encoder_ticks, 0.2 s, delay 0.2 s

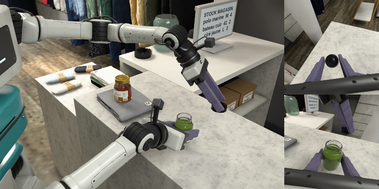R joints 43 -1 -54 71 -140 34 -7, 598 198 60, 52 74 -43, 82 -57 0, 58. L joints 73 42 -68 77 -118 61 22, 704 256 128, 60 -13 -79, -23 -97 -1, 51. Torso joints 392. Camera 524 -512 594, -8 86 -50, 100 9 0
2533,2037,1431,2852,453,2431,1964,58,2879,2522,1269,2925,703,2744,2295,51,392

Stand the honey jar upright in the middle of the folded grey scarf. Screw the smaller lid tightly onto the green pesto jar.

2532,1996,1405,2781,477,2380,1927,48,2850,2648,1284,3130,708,2779,2363,40,392
